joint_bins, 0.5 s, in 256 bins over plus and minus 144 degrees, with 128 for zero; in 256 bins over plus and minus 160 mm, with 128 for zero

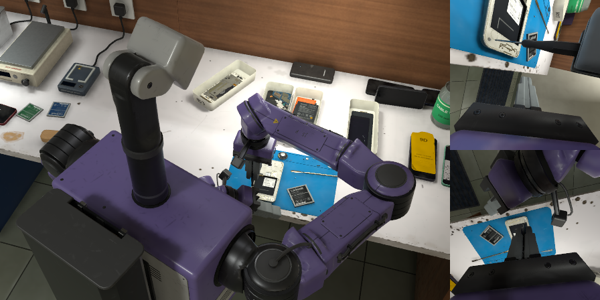R joints 94 23 85 110 60 104 -143, 397 0 102, 0 0 -100, -30 95 0, 7. L joints 8 27 120 129 -16 58 93, 370 -87 33, 57 -67 -47, 23 -42 88, 0. Torso joints 612. Base. Camera -346 -445 1165, 54 39 -75, 58 -81 0

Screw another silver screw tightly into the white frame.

130 128 126 128 130 125 111 0 128 128 128 128 128 128 128 0 128 128 128 128
